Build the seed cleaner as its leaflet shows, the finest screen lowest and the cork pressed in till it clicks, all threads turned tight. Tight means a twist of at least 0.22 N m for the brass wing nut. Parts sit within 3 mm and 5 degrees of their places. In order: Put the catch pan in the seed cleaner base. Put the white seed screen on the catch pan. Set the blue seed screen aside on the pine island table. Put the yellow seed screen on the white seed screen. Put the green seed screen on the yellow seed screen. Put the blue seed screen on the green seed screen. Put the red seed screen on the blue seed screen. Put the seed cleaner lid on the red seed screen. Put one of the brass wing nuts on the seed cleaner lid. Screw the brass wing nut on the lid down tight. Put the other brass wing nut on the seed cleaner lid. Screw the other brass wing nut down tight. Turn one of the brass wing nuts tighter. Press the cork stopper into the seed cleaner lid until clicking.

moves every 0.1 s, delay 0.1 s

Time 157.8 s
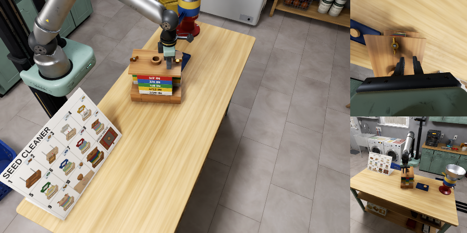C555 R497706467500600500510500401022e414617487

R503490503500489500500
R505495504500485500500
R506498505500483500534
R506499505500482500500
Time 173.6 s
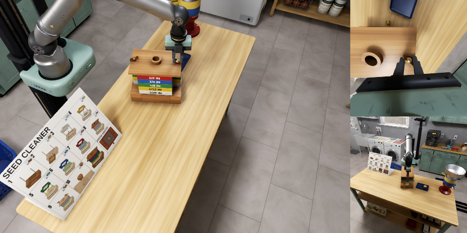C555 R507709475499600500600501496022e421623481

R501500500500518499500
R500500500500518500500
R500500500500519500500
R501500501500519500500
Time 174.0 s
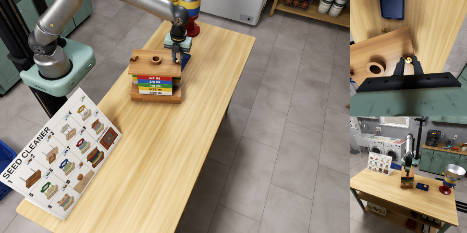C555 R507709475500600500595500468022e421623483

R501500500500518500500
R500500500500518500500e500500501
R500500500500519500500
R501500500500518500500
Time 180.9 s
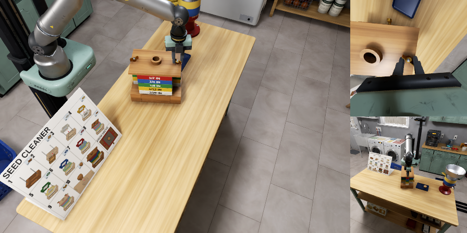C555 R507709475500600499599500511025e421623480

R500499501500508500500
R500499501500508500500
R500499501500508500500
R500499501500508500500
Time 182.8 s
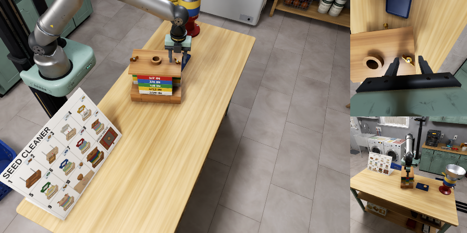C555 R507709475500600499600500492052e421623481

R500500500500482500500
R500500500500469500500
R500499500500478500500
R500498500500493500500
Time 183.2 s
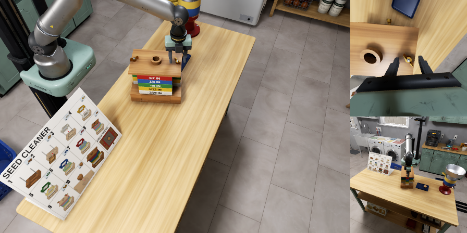C555 R507709475500600499598500521052e421623479

hold
hold
R500500500500500501469
hold
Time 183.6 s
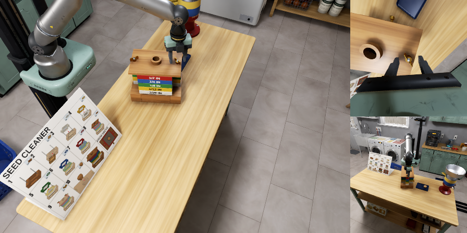C555 R507709475500600499597500524048e421623479

hold
hold
R501500500500501499500
R501500500500508499500
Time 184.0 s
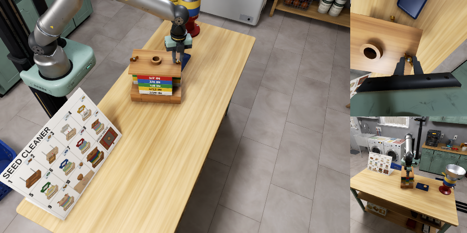C555 R507709475500600499597500523021e421623479

R500500501500515500500
R500500500500518500500
R500500500500519500500
R500500500500519500500
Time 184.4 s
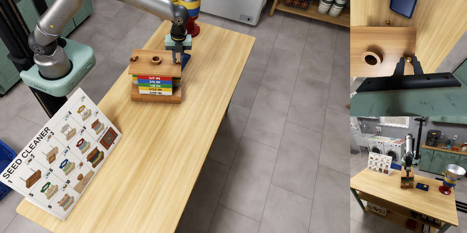C555 R507709475500600499600500501022e421623481

R500500501500518500500
R500500501500519500500
R500500501500519500500
R500500501500515500500
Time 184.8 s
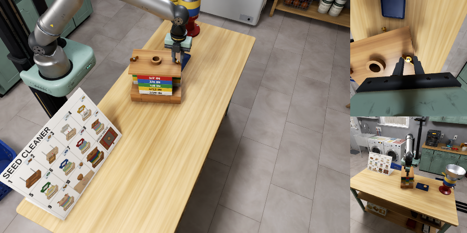C555 R507709475500600499597500475025e421623482

R500500501500511500500
R500500501500510500500
R500500501500510499500
R500500501500509499500
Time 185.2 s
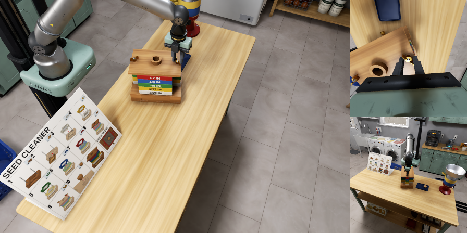C555 R507709475500600499593500462026e421623484

R500500501500509500500
R500500501500509500500
R500500501500509500500
R500500501500510500500
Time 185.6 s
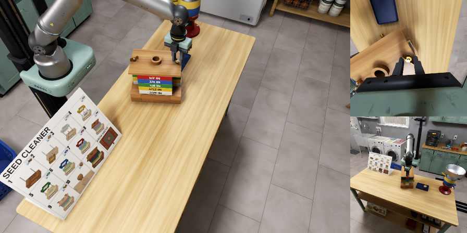C555 R507709475500600499589499454026e421623484

R501500501500510500500
R501500501500509500500
R501500501500509500505
hold
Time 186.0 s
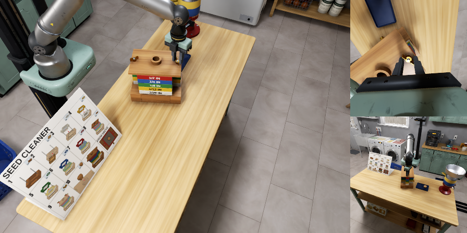C555 R507709475500600499584500445026e421623485

hold
hold
hold
hold
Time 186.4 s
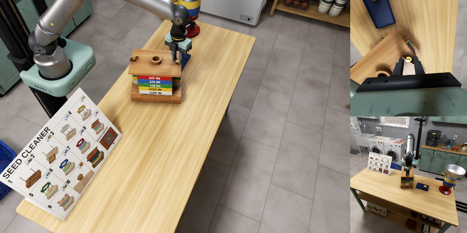C555 R507709475500600499582499443026e421623485

hold
R500500500500500500500
hold
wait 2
R500500500500501500526
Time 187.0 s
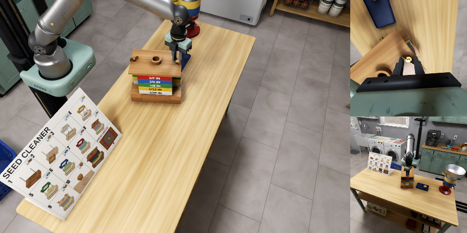C555 R507709475500600499583499444026e421623485

hold
hold
hold
R500499500500501500500
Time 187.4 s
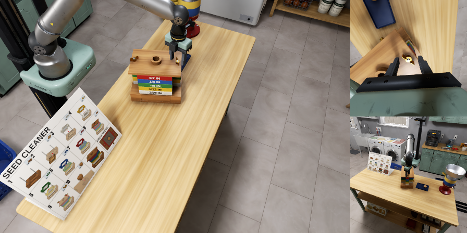C555 R507709475500600499582499443052e421623485

R500492501501502500500
R498485501501500500500
R490484501500495500500
R483487501500490500500
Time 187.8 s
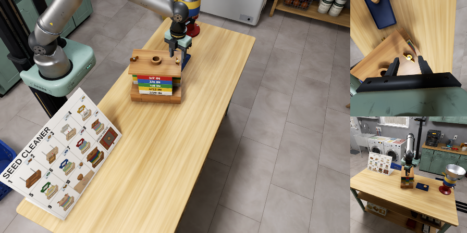C555 R505704476500600499583500445052e418620485

R477492501500485500500
R473497502500483500504
R471499502500482500500
R471499501500482500500
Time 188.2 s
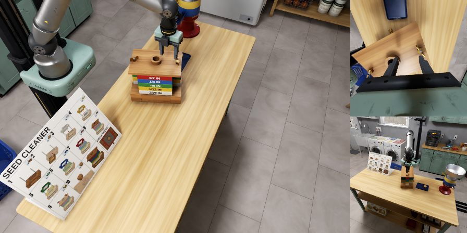C555 R495702476500600499593499464056e411615485

R472500502501482501500
R472500503500482501500
R471499502500482500500
R471499502500482500500
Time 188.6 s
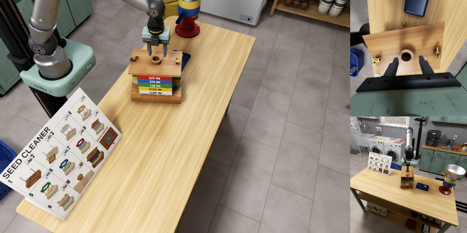C555 R481701477501600499600499495056e397607483

R471500501500482501500
R472500502500482501500
R471499502501482500500
R472499502501482500500
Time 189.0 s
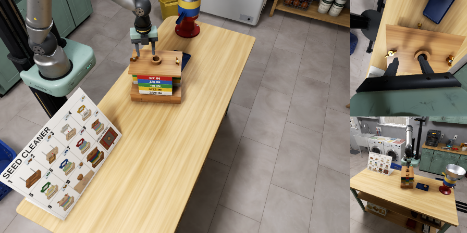C555 R470701478501600500598499520056e389603483

R473499502500483501500
R477500502500486501500
R485504501500490500500
R492507500500495500500
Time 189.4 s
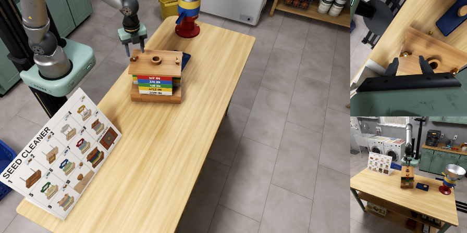C555 R459701479501600500590499543056e379600483

R497505500
hold
hold
hold
R500500500500497500496
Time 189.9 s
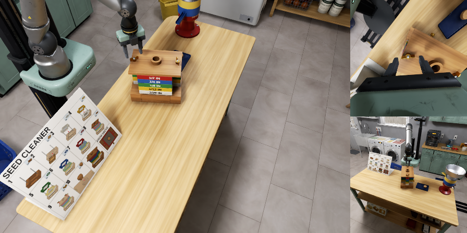C555 R457703479500600500589500545056e378600483

R500500500500483500500
R500500500500469500500
R500500500500463500500
R500500500500462500500
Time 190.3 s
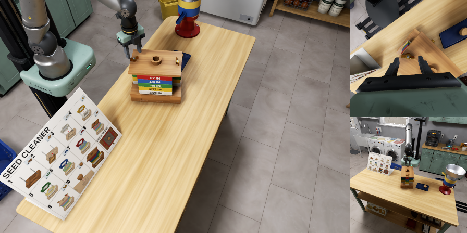C555 R457703479500600500564500576052e378600483

R500500500500462500500
R500500500500462500500
R500500500500464500500
R500502500500468500500
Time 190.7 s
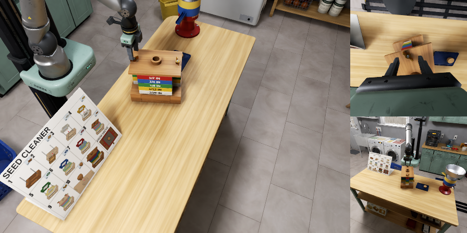C555 R457703479500600500518500598052e378600482

R500511499500481500500
R500519500
R500515501
hold
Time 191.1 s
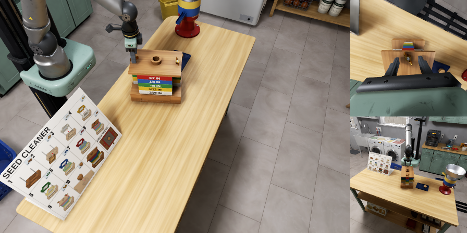C555 R457708479500600500495500600052e381601482

R499500500
R500500500500500500470
R500500500
hold
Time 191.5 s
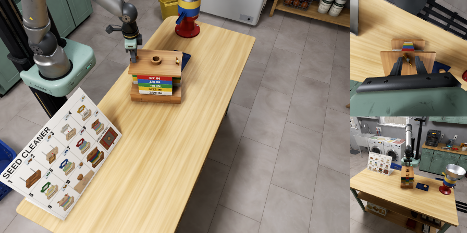C555 R457709479500600500495500600022e381601482

hold
R500500500500502500500
R500500500500514500500
R500500500500527500500
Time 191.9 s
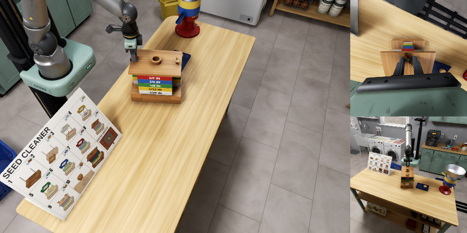C555 R457709479500600500504500600022e381601482

R500500500500533500500
R499500500500534500500
R499500501500534500500
R499500501500533501500
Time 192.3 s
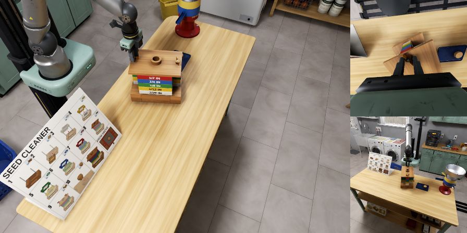C555 R457709478501600500553500585023e381601482

R499500501500528501500
R499500501500523500500
R499500501500520500500
R499500502501520500500
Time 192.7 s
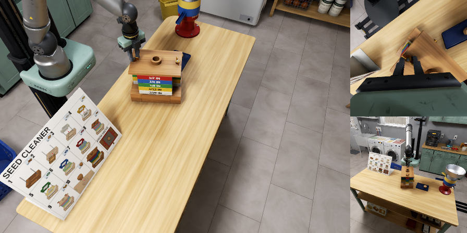C555 R457709478501600500578500563023e381601483

R499500502501520500500
R499500502500520500500
R499500502500520500500
R499500502501520500500
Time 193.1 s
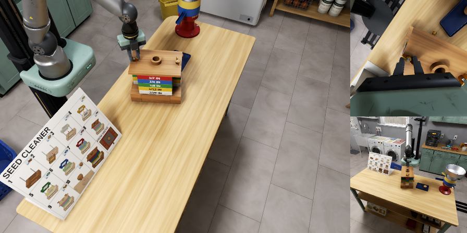C555 R457709478501600499594500534023e381601483

R499500502501521500500
R499500502500521500500
R499500502500520501500
R500500502501520500500
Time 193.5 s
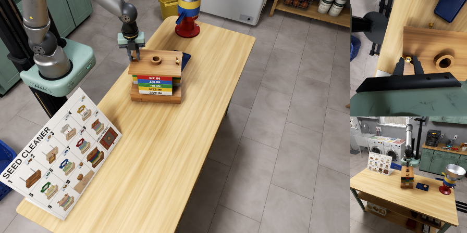C555 R457709478500600499600500505024e381601484

R500500503501521500500
R500500503501521500500
R500500503500521500500
R500500503500521500500
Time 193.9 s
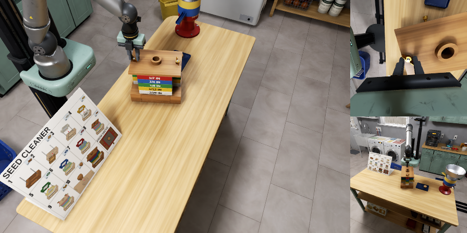C555 R457709478500600500598499478024e381601484

R500499503501521500500
R500499503501521500500
R500499503501521500500
R500499503501520500500
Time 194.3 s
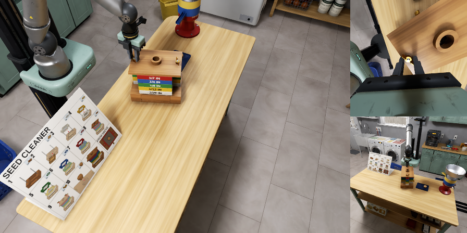C555 R457709478500600499587500451025e381601485

R501499503501513500500
R501499503501506500500
hold
hold
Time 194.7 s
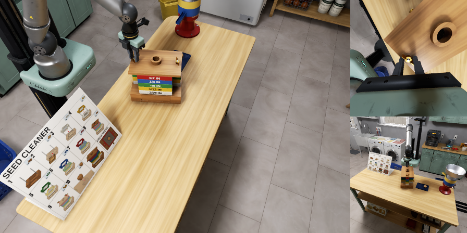C555 R457709478500600500580500440025e382601485

R500500500500500500500
hold
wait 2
R500500501500501500527
hold
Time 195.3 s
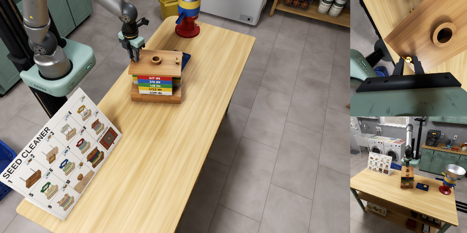C555 R457709478500600499580500440025e382601485

hold
hold
R500500500500493500500
R501500501501473500500
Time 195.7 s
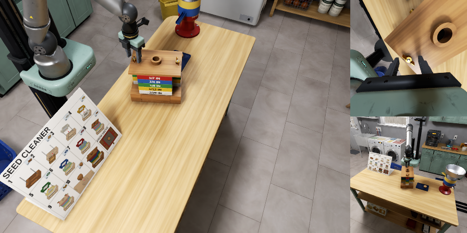C555 R457709478500600500580500440052e382601485

R501500501501455500500
R500500501500448500500
R500500500500447500500
R500500500500447500500
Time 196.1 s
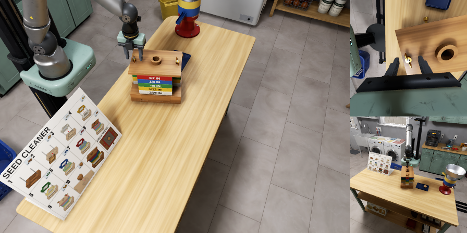C555 R457709479500600500600500494052e382601484

R500497501500456500500
R501489501500476500500
R506483505499491499500
R515480516497493498500
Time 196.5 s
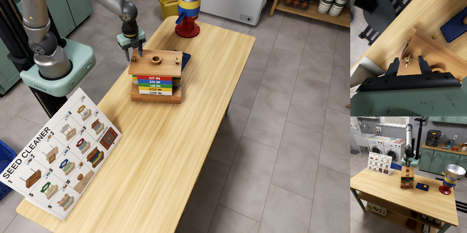C555 R457707479500600500585500553052e380601483

R525481527496489497500
R532486534495486496500
R534491536494484495514
R535495537495484494500
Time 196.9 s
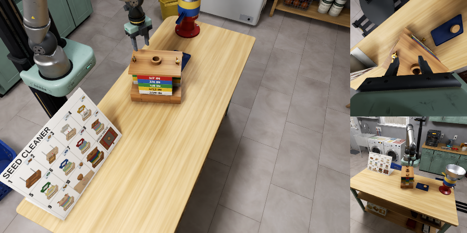C555 R467699489505600494575500566052e383601486

R534501536496484494500
R532508533495483494500
R530516531496483493500
R528524529497484493500
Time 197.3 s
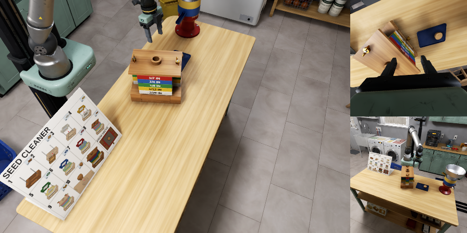C555 R482699505516598489555500583066e393605490

R526530527497484493500
R525536527497483492500
R524540526497483492500
R523542525498483492500
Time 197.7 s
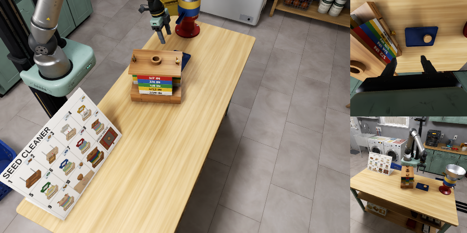C555 R494712518529595490532500595066e404611495

R524542525499483492500
R523541525500484492500
R523541525500484492500
R521541523500485492500
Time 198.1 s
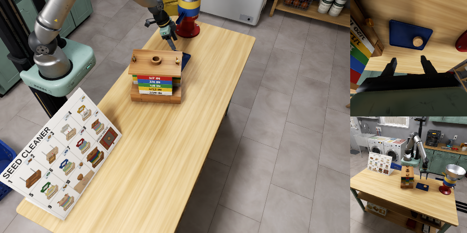C555 R505730530541591497507500600066e416621503

R516538518500488494500
R509528509500493496500
R504518502
R500508500
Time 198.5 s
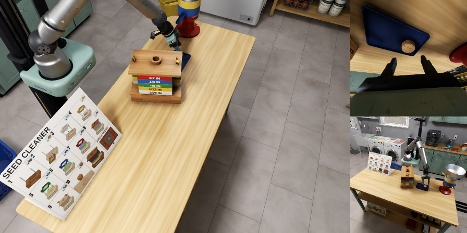C555 R512747538549587505489500599066e425632512

hold
hold
hold
R500507499
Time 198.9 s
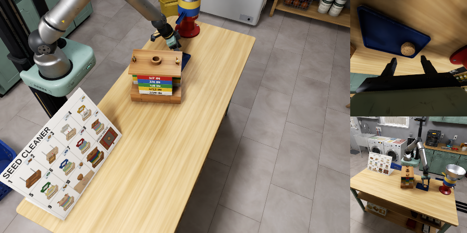C555 R512748538549587505489500599066e425632512

R500515499
R500518500
R499516500500499500500
R500508500
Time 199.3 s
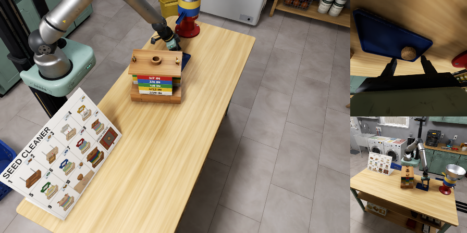C555 R512754538549587505489500599066e426635515

R500503499
hold
hold
R500500500500500500460
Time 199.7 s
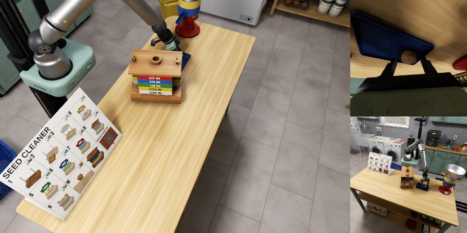C555 R512756538549587506488500599066e427636516

R500500500500500500460
R500500500500500500460
R500500500500500500490
R500498500500500500490
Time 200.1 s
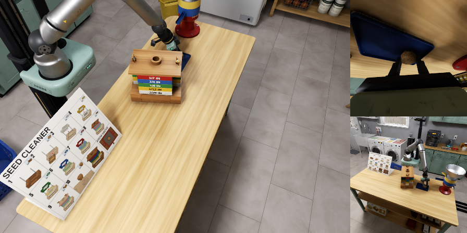C555 R512756538549587506488500599040e427636516

R500492500501500500490
R499484499
R496472493500502500500
R494461487500503500500
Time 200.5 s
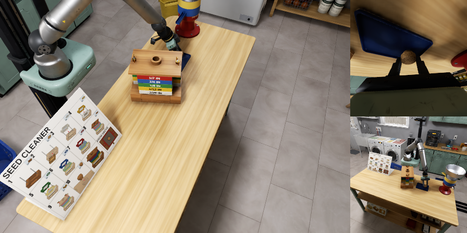C555 R511751537549587506489499599040e426634513

R491456481500504501500
R490457477500505501500
R489457476500505500500
R488456475500506500500
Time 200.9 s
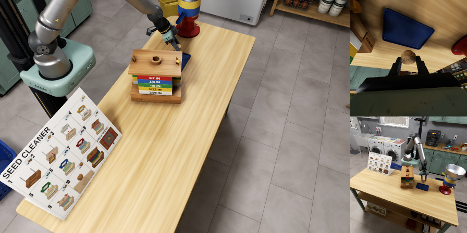C555 R507729527550587502496499600040e414619501

R488456476500506501500
R489457476500505501500
R489457475500505500500
R488458473500506500500
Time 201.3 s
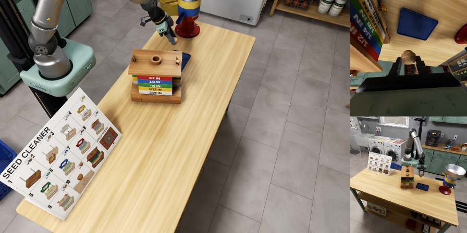C555 R502712517549587499504499600040e404611494

R486462469499506500500
R483468465499506501500
R480477460500506501500
R479486456500506500500
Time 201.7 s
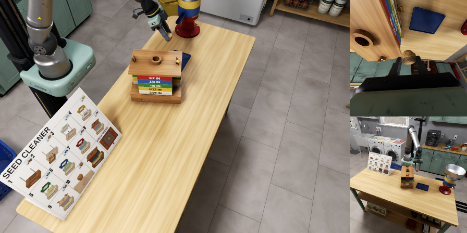C555 R494695500549587493514500599040e387602487

R479494454500506500500
R479499455500505500500
R482505462500504500500
R486510471500504501500
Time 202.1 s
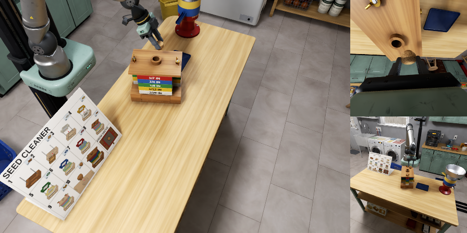C555 R485694481549587490521500598040e377600484

R493514484
R497514494
R499509499
hold
